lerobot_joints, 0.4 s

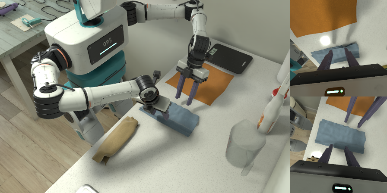R joints 111 31 -109 100 -62 61 -38, 452 -32 968, -1 36 -93, 99 14 4, 51. L joints 94 40 -87 96 -76 79 -38, 481 100 967, 0 -33 -94, 100 -8 3, 51. Torso joints 341. Base. Camera 864 -595 1837, -44 51 -74, 77 64 -3
{"right_j1.pos": 111.2, "right_j2.pos": 30.7, "right_j3.pos": -109.5, "right_j4.pos": 99.7, "right_j5.pos": -62.2, "right_j6.pos": 60.7, "right_j7.pos": -38.3, "right_grip.pos": 40, "left_j1.pos": 93.7, "left_j2.pos": 39.8, "left_j3.pos": -86.7, "left_j4.pos": 96.4, "left_j5.pos": -76.2, "left_j6.pos": 79.1, "left_j7.pos": -38.3, "left_grip.pos": 40, "t1.pos": 341.0, "forward.pos": 0.0, "left.pos": 0.0, "turn_left.pos": 0.0}

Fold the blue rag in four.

{"right_j1.pos": 110.5, "right_j2.pos": 27.9, "right_j3.pos": -110.0, "right_j4.pos": 95.1, "right_j5.pos": -61.1, "right_j6.pos": 60.7, "right_j7.pos": -33.9, "right_grip.pos": 40, "left_j1.pos": 94.3, "left_j2.pos": 41.8, "left_j3.pos": -88.6, "left_j4.pos": 100.2, "left_j5.pos": -75.2, "left_j6.pos": 75.8, "left_j7.pos": -30.7, "left_grip.pos": 40, "t1.pos": 336.0, "forward.pos": 0.0, "left.pos": 0.0, "turn_left.pos": 0.0}
